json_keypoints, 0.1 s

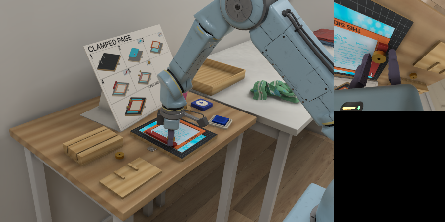R 564 13 841, 0 0 -100, -57 82 0, 36. Camera 44 682 1383, 56 -69 -46, -76 -65 5
{"arm": {"points": [563.7, 12.8, 961.3, 579.9, -9.5, 841.3, 548.1, 36.3, 841.4]}}

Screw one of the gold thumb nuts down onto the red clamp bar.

{"arm": {"points": [557.9, 6.2, 961.3, 582.9, -5.7, 841.3, 533.0, 19.4, 841.4]}}
